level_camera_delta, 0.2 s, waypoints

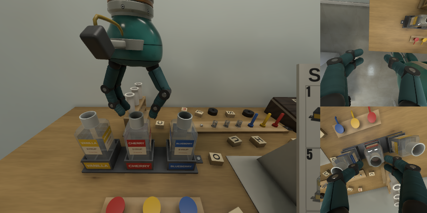R -46 114 191, -5 100 1, -97 -5 23, 48, tips 0 -33 146, 12 32 147, -12 32 147. L -423 -74 79, 0 100 0, 100 0 0, 47, tips 0 33 146, 12 -32 147, -12 -32 147. Base. Head 0 30. Camera 287, 0 50 87, 100 0 0

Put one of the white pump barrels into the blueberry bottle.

R527474504500500499501t500500500i500500500m500500500 L500500500500500500501t500500500i500500500m500500500 E499500
